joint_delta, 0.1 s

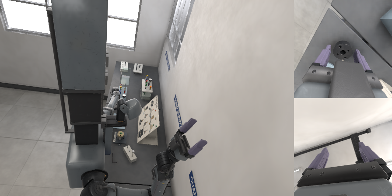R joints 63 0 1 126 -1 -32 -1, 411 -249 900, 38 0 92, 3 100 -2, 94. L joints 20 44 63 43 21 -90 17, 217 847 25, 0 0 -100, 94 33 0, 74. Torso joints 450. Base. Camera 52 -657 1398, 25 75 -62, 97 -18 17

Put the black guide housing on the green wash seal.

R500500500500500500500500 L502501501492498508501500 B500500500
